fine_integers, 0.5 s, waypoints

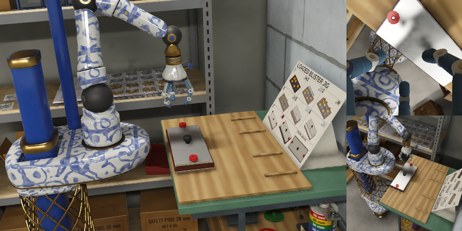R 348 78 190, 0 0 -100, 20 -98 0, 60, tips 0 -38 146, 33 19 147, -33 19 147. Base. Camera 195 -1430 766, 8 92 -39, 99 -12 -6
34758,7831,18952,31215,3166,-39,6017,0,-3817,14642,3292,1880,14669,-3289,1936,14654,0,0,0

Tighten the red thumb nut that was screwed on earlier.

done
